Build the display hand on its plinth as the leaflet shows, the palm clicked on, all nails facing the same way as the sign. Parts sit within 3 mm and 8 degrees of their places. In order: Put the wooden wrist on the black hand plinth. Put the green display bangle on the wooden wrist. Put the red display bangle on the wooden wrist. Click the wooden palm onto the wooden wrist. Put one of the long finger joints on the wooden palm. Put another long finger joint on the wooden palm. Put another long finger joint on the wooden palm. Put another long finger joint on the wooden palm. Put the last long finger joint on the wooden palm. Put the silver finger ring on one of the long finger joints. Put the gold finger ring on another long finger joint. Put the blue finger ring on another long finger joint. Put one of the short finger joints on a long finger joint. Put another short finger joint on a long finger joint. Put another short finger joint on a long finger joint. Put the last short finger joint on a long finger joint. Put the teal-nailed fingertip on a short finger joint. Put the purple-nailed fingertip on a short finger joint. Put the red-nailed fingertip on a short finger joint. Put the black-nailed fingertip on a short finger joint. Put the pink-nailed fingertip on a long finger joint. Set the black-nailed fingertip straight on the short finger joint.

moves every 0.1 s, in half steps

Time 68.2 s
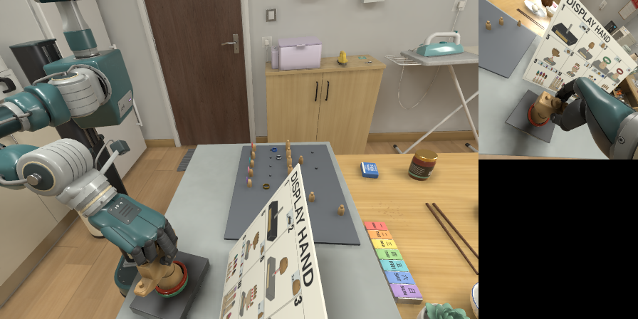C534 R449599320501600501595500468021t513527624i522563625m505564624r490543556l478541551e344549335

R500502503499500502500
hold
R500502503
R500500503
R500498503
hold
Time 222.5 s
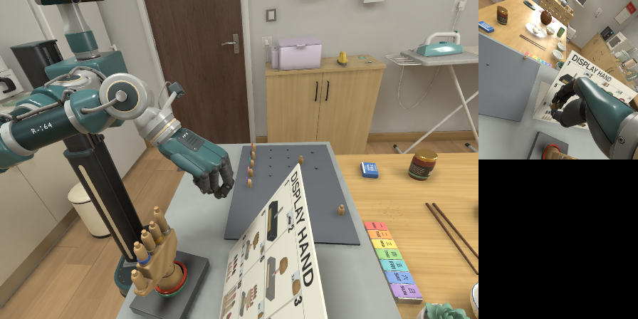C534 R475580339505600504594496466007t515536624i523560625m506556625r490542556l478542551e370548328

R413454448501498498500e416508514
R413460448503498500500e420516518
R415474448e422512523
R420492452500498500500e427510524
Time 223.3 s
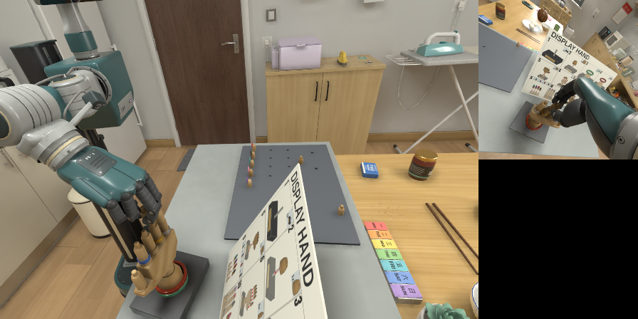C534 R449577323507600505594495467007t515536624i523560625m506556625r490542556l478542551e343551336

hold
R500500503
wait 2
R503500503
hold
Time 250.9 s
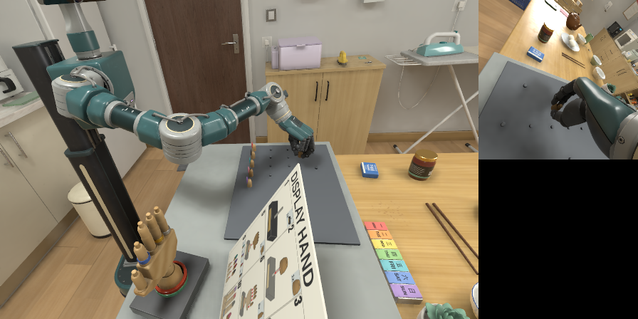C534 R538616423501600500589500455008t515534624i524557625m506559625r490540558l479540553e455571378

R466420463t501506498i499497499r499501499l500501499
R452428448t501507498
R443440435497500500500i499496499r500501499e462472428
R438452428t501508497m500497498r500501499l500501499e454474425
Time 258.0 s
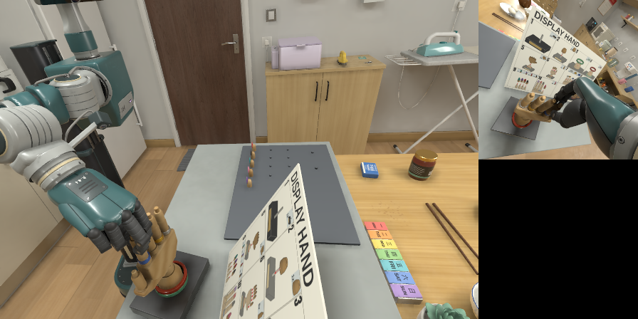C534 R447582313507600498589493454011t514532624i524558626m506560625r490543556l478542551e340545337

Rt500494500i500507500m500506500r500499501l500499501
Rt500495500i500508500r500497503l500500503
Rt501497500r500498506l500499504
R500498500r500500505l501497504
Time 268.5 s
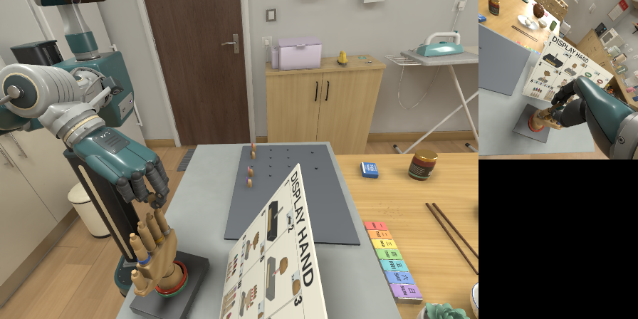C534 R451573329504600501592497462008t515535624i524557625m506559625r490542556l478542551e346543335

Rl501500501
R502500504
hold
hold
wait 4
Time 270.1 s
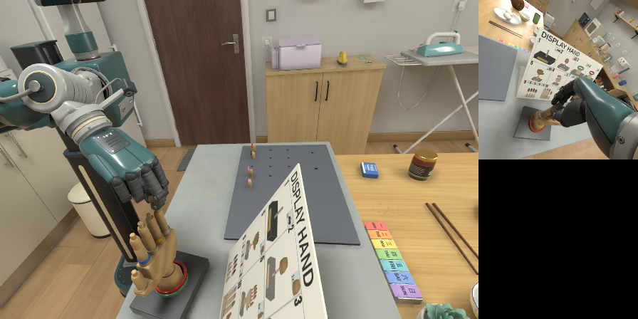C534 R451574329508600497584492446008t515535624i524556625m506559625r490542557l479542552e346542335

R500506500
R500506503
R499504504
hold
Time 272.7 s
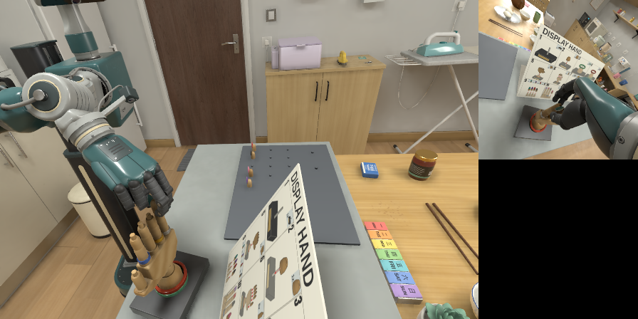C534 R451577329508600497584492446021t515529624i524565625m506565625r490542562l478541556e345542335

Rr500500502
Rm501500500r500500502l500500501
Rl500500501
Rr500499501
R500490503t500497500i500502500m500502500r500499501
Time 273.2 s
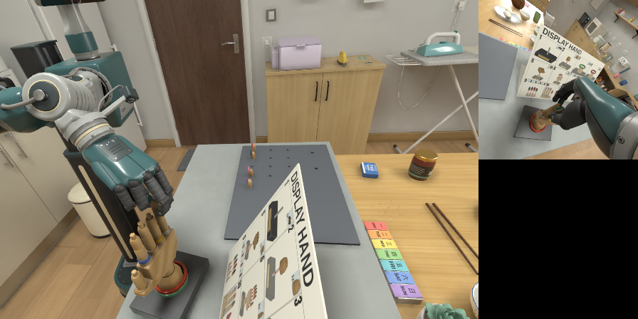C534 R451577329507600497584492446021t515529624i524565625m507565625r490541565l478540558e345542335

R500470503l501499501
R503454508r500499501
R510444522e527506487
R524460542500498500500l500500501e544508483
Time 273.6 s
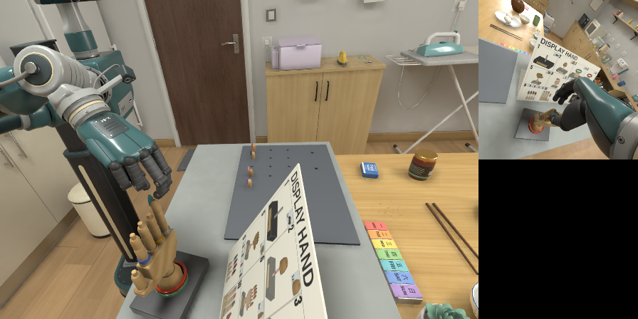C534 R453567332508600497584492446026t514526624i524567625m506567625r490540566l479539559e348542334

R540500564499492502500
R545534579500488503500
R547544583500488503500
R547546583500488503500
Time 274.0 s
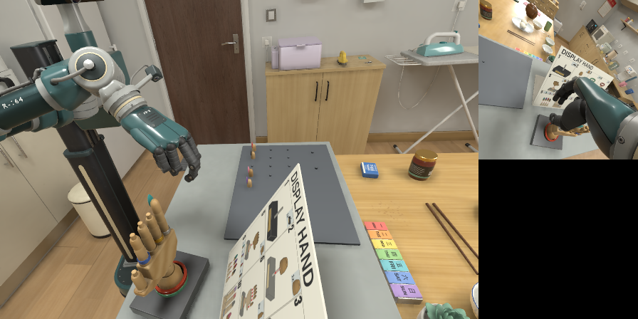C534 R463574348506600498588494453026t514526624i524567625m506567625r490540566l478539560e361543330

R548546582500486503500
R548546582500486503500
R546546582500486503500
R546544582500486503500
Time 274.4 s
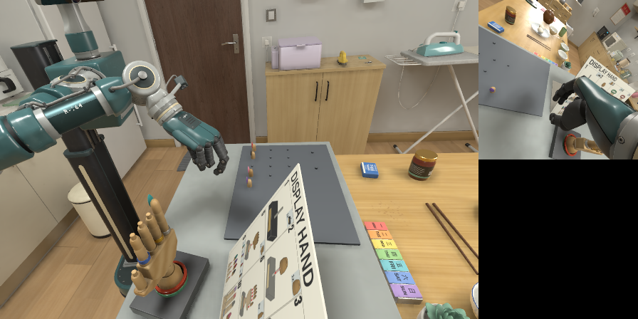C534 R472583363504600498592496461026t514526624i524567625m506567625r490540566l478539560e379547328

R546544582500486503500
R546546582502486501500
R546546582502486501500
R544546581500488503500e584530522
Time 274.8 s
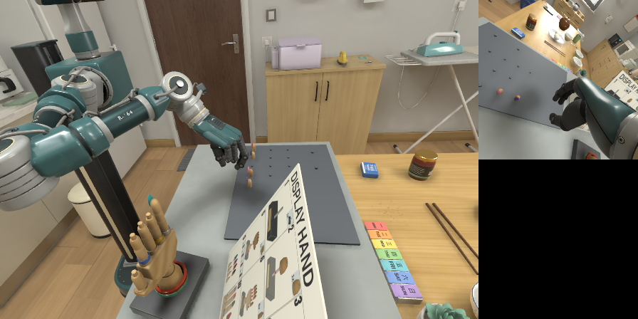C534 R484594382502600499596498472026t514526624i524567625m506567625r490540566l478539560e399554330

R542550579500488503500e581528525
R539558574502488501500e569532528
R534562561500492500500
R523562547500496500500
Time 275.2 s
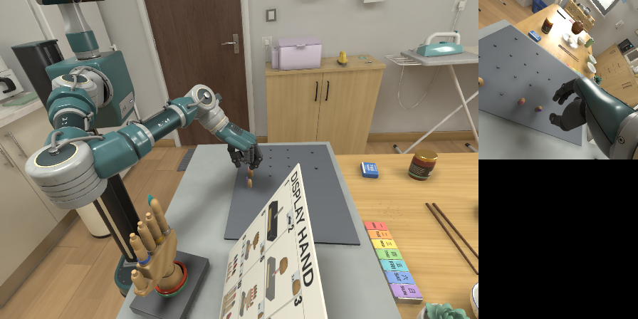C534 R492607397500600500598500479026t514526624i524567625m506567625r490540566l478539560e415561336

R512560526
R502544510
hold
hold
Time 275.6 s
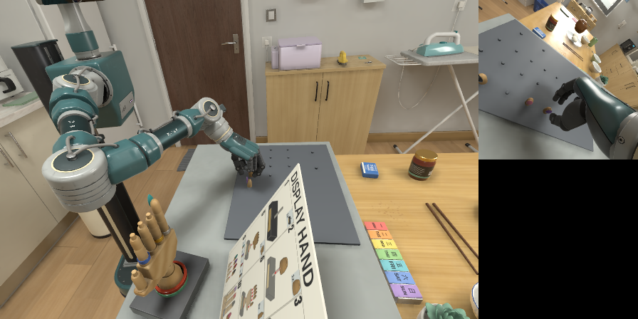C534 R493615399500600500598500479026t514526624i524567625m506567625r490540566l478539560e418566338

R497498503
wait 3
R497498500
hold
hold
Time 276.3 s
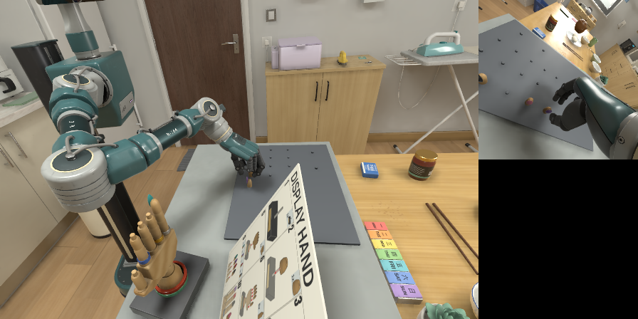C534 R493615399500600500598500479026t514526624i524567625m506567625r490540566l478539560e418565338

hold
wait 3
R497522503
R497544503
R499550502
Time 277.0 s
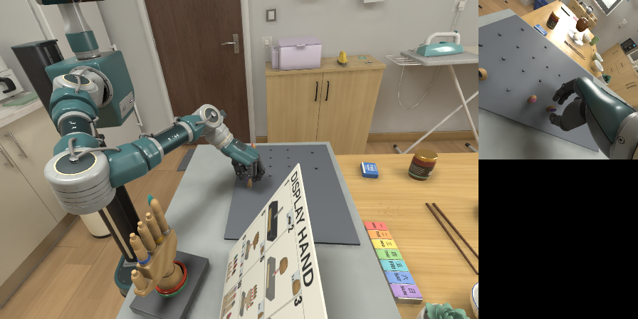C534 R493620399500600500598500479026t514526624i524567625m506567625r490540566l478539560e417567338

R499542502
R496524502
hold
hold
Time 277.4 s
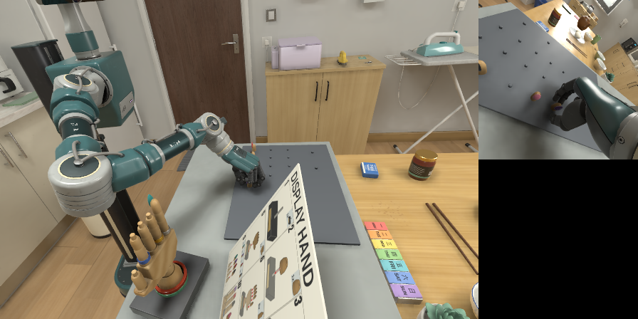C534 R493625399500600500598500479026t514526624i524567625m506567625r490540566l478539560e417569338

hold
Rt501503500i500497500m500498500
Rt501505500i500495500m500496500
Ri500495500m500496500
Rt500504500i500495500m500496500
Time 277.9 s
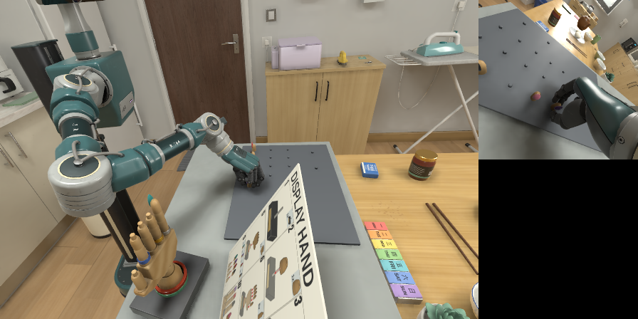C534 R493625399500600500598500479017t515531624i524562625m506563625r490540566l478539560e417569338

Rt500504500i500495500m500496500
Rt500504500i500495500m500496500
Rt500504500m500496500
Rt499500500i500499500m499500500
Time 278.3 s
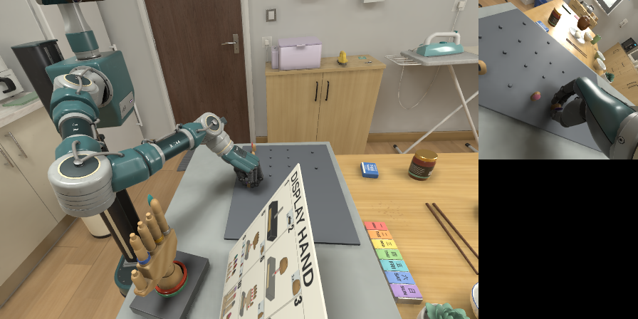C534 R493625399500600500598500479010t515533625i524558626m506560625r490540566l478539560e417569338

Rt500504499i499497499m500499499r500500499l501500499
Rt501509497i499495498m500497498r500500497l501500497
Rm500496498
Rt501509497i499494498m500495498r500500497
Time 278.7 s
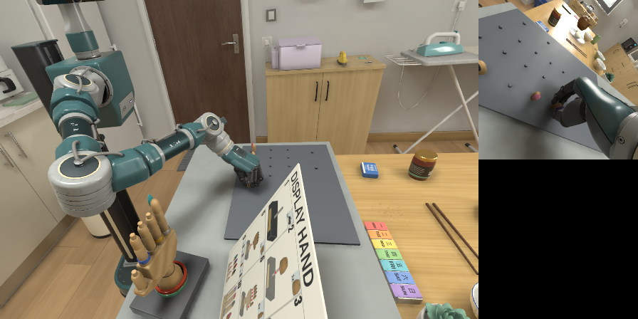C534 R493625399500600500598500479007t515536624i524558625m506559624r490540563l479539557e417569338

Rt501507498r500500497l500500498
Rl500500498
Rr500500497l500500498
R499496502r500500497l501501498
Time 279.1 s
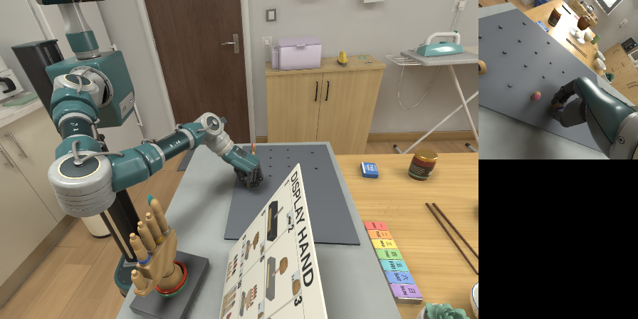C534 R493625399500600500598500479007t515536624i524557625m507559624r490540560l479540555e417569338

R499482502
R497464500r500501498l500501498
R491442489
R483428474500502500500e473460479
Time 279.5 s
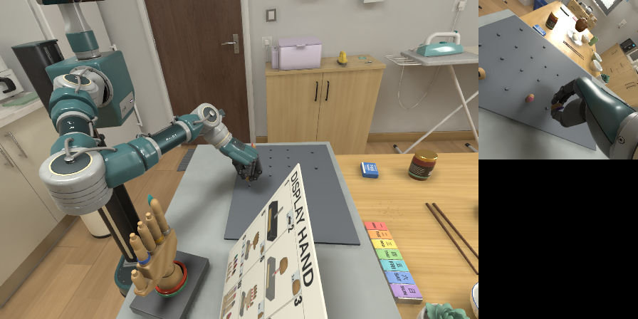C534 R492618398500600500598500479007t515536624i524557625m507559624r491541558l479541553e416567337

R471424457498508499500t501508498m499496499r499501499l500501498
R465426443498512499500
R459432435500512500500
R457436431501512498500r500501499
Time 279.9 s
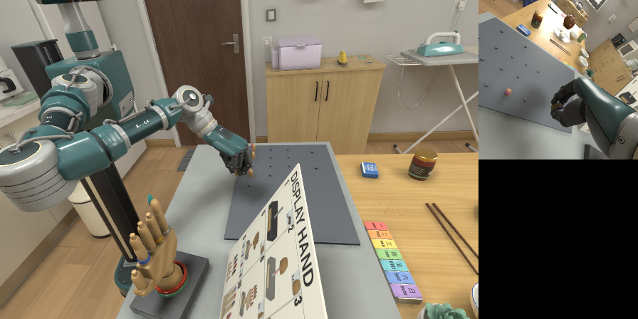C534 R484601384501600500596499471007t515536624i524557625m506558625r490541557l478542551e405557331

R457440428500514497500
R457440428498514499500
R457440428500512500500
R457440428500512500500
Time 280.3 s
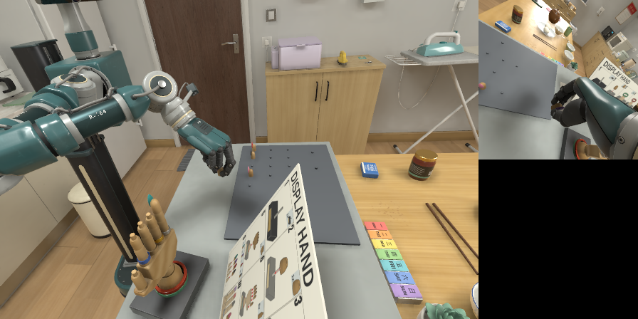C534 R475588368502600499592498462007t515536624i524557625m506558625r490542556l478542551e387549328

R455440429498514499500
R455440429498514499500e425484501
R457440428498512499500
R455440427500512500500
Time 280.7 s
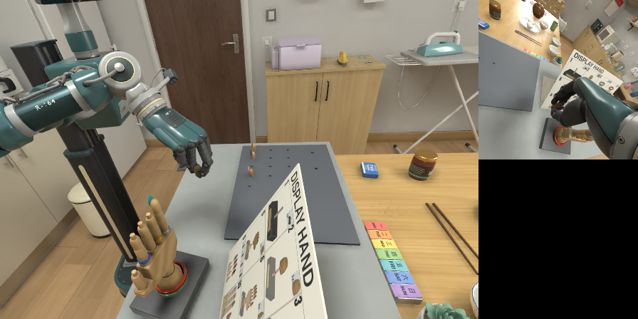C534 R466576352503600498588496453007t515536624i524557625m506558625r490542556l478542551e371545328

R455442427500514500500
R455442427498514499500
R454448425498512499500
R454458425500512497500
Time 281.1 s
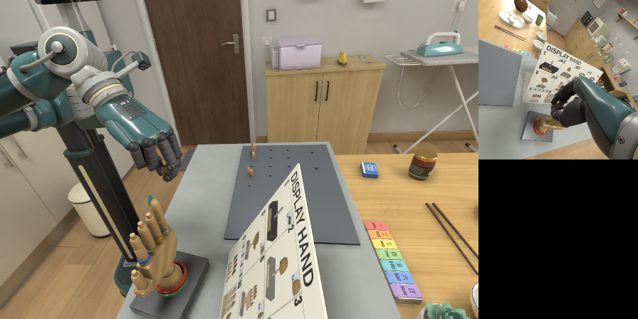C534 R456564335504600498583495445007t515536624i524557625m506558625r490542556l478542551e358543331

R457486428498510499500
R463518436500506500500
R477540462
R491544486e477506509
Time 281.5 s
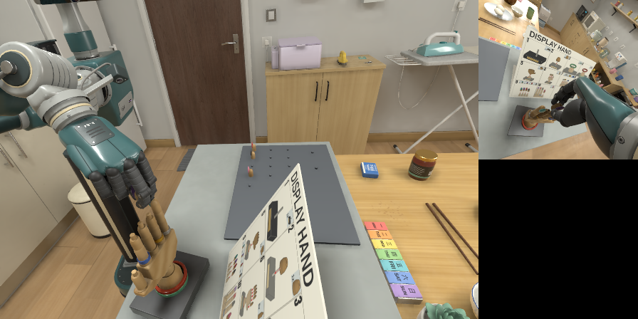C534 R449568324505600498581495442007t515536624i524557625m506558625r490542556l478542551e347542334

R499528502497500500500
R502510504
hold
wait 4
R502498501
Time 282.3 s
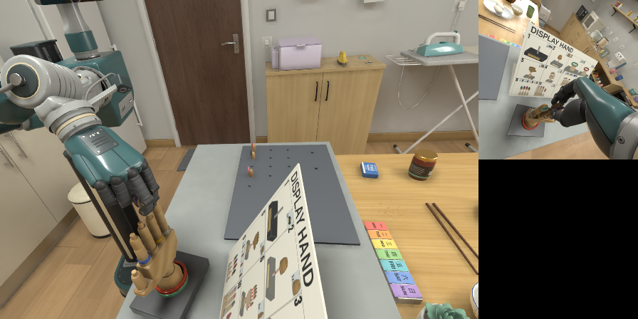C534 R449571324505600497581495442007t515536624i524557625m506558625r490542556l478542551e346543335

hold
hold
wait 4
R499502504
R500506506496502502500
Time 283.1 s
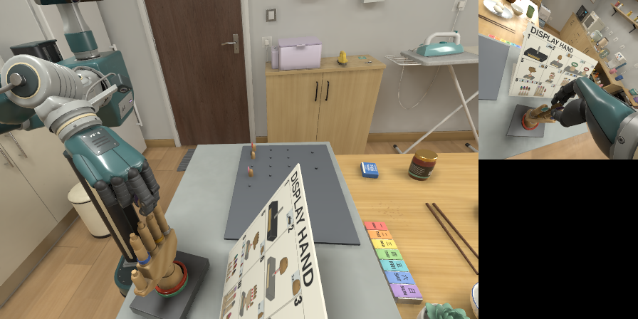C534 R450571324505600497581495441007t515536624i524557625m506558625r490542556l478542551e347543335

R500508506492502503500
R502508504
R502506501
R498506499
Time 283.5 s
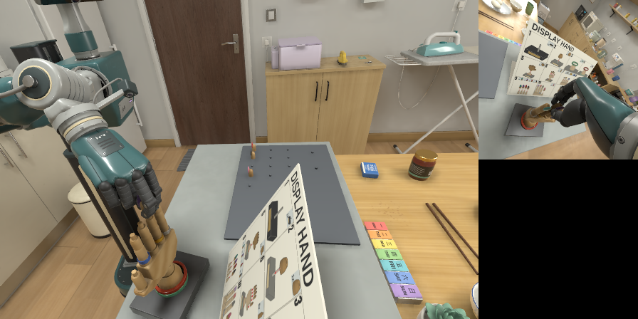C534 R450573324503600494581494441007t515536624i524557625m506558625r490542556l478542551e347542334

R498506499
R499506502
R500506503
hold
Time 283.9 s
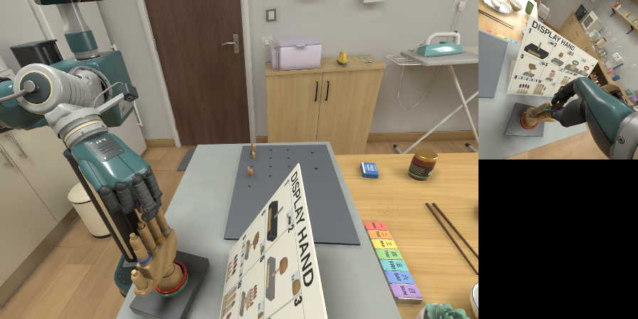C534 R450575324503600494580494441007t515536624i524557625m506558625r490542556l478542551e347542335

hold
hold
R500502503
R500506503
R500508503
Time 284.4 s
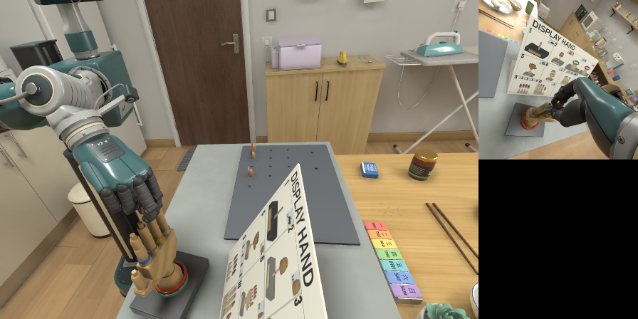C534 R450575324503600494581494441007t515536624i524557625m506558625r490542556l478542551e347542335

hold
hold
hold
Rt501504499i499497499m500498499
Rt500499500i500499500m500499500
